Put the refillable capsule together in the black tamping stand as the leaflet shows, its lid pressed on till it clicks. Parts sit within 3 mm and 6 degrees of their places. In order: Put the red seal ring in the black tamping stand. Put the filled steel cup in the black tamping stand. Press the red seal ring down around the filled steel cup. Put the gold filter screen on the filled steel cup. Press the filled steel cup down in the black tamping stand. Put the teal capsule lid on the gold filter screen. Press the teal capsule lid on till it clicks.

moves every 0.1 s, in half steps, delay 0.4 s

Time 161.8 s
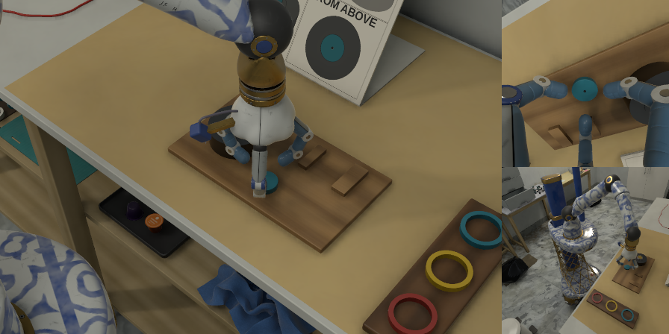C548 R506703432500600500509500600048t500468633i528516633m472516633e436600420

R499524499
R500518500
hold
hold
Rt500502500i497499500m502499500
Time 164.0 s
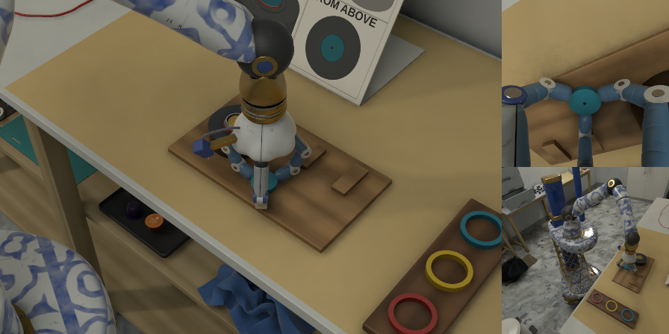C548 R506710432500600500510500600035t500474632i522512632m478512632e439604422

R483452541
R473454564
R468466580
R468480583
R473494570
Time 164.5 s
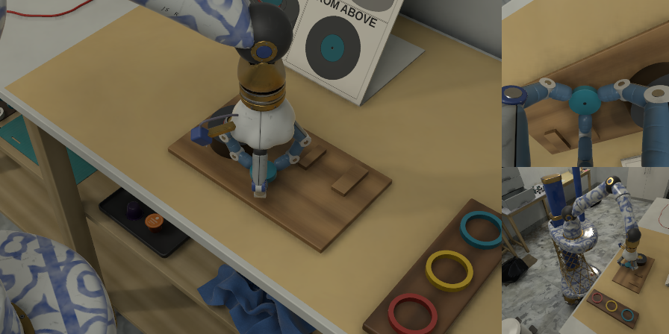C548 R505703435500600500510500600035t500474632i522512632m478513632e435601420

R477500552
R488502528
hold
Ri498498499
hold
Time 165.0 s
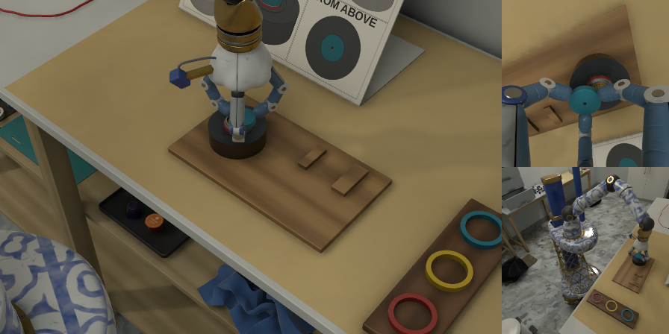C548 R498696453500600500510500600035t500474632i522512632m478513632e429603423

R499502499
R499506499
R497512497
R499516499
R499516499
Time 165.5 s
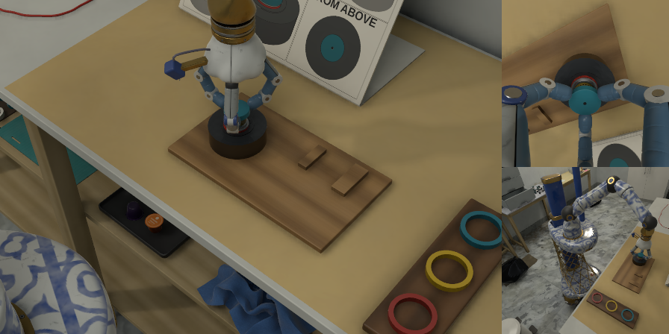C548 R496697457500600500510500600035t500474632i522512632m478513632e428605423

R500514500
R500510500i498499499m502499499
Rt500501500i499500500m501500500
Rt500499500i501500500m499500500
Rt500498500i501501500m498501501
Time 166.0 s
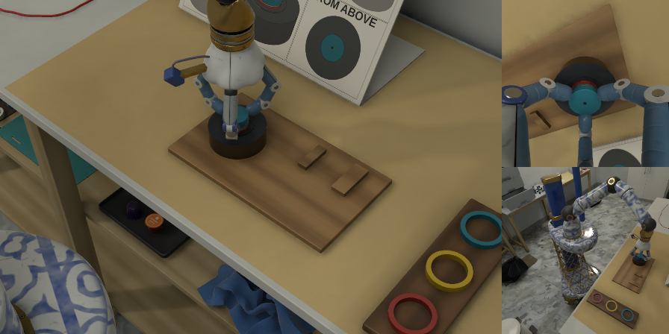C548 R496700456500600500510500600035t500474632i522512632m478513632e429606424

Rt500497500i502501500m498501500
Ri502501500m498501500
hold
Ri501501500
Ri501501500
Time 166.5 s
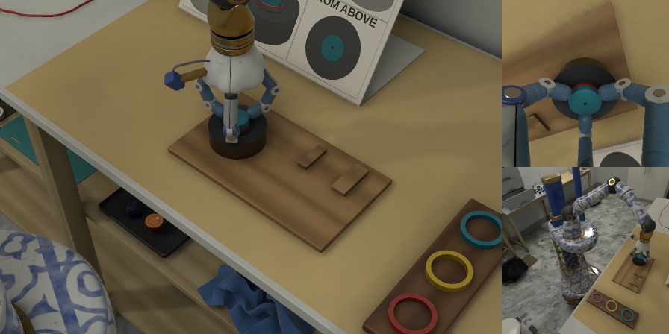C548 R496701456500600500510500600038t500472632i523513632m477513632e429606424

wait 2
R501492499
R501486499t500504500i498499500m502499500
R500482500t500502500
R501482501t500503499i496498498m504498498
R501488501t500499500i499500500m500501500
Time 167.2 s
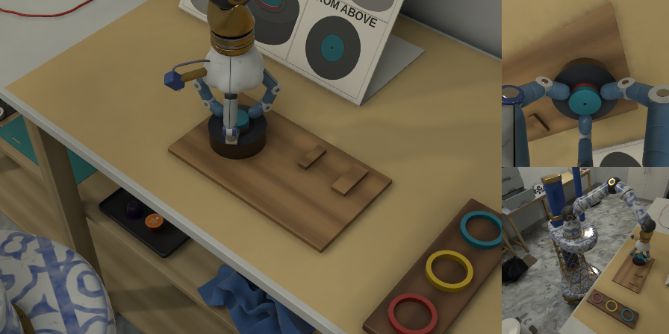C548 R496701456500600500510500600042t500470632i525514632m475514632e429606424

R500496500t500502499i498499499m502499499
Rt500501501i499500501m501500501
Rt500501500i499499500m501499500
Rt500502500i497498499m503498499
Rt500504501i497498501m503498501
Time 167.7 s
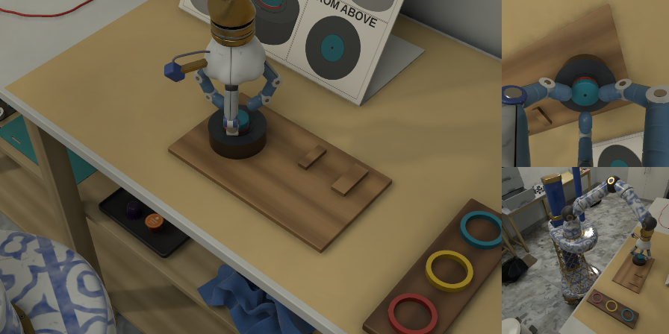C548 R496697456500600500510500600036t500474632i522513632m478513632e428605424

Rt500509501i495497501m503498501
Rt500504500i497498501m503498501
Rt500503500i496498500m504498500
Rt500503500i496498500m504497500
Rt500503500m504498500
Rt500501499i497499499m502499499
Rt500501500i499499500m501499500
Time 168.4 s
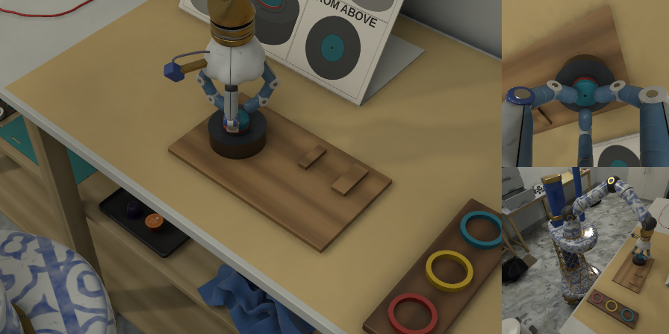C548 R496698456500600500510500600024t500481633i518510633m482510633e428605424

Rt500501499i498499499m502499499
R500504500t500501500i500500501m500500501
R500508500
R500510500
R500508500
hold
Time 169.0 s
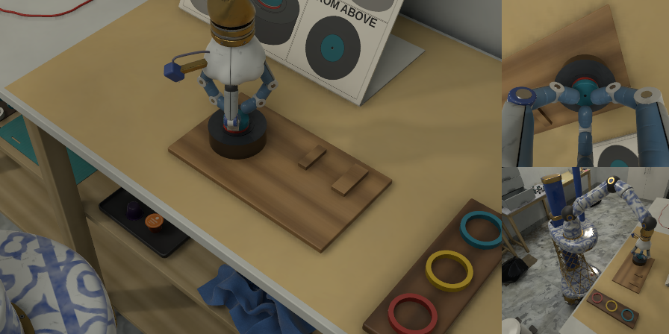C548 R496698456500600500510500600016t500484632i513508632m486508632e428605424

hold
R500506500t500500501i501500500
R500508500
R500510500
R500512500
R500514500
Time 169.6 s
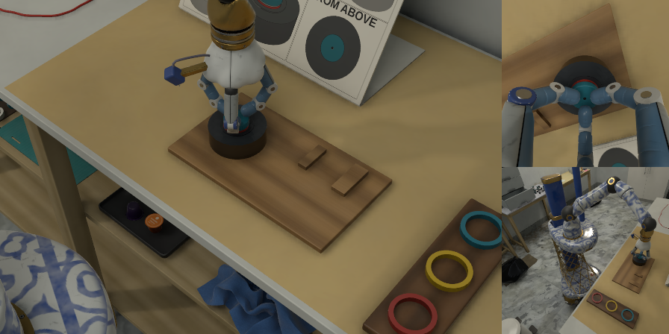C548 R496699456500600500510500600016t500484632i513508632m486508633e429605424

R500514500i501500501
R500514500t500499502i501500502
hold
Rt500500501i499499500m502499499
Rt500501500i498498499m503498498
R500512500
